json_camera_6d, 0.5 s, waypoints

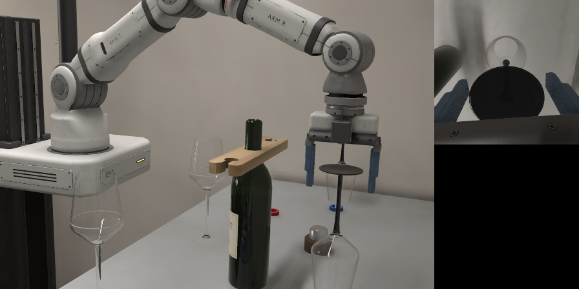R 216 66 867, -1 98 19, 94 8 -34, 94. Base. Camera 1241, 2 -98 -19
{"arm": {"position": [0.216, 0.066, 0.867], "rotation": [0.350, -0.177, 0.920, 0.937, 0.081, -0.341], "gripper": 0.094}, "base": [0.000, 0.000, 0.000]}

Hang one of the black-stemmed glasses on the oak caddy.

{"arm": {"position": [0.216, 0.065, 0.866], "rotation": [0.350, -0.177, 0.920, 0.937, 0.080, -0.341], "gripper": 0.069}, "base": [0.000, 0.000, 0.000]}
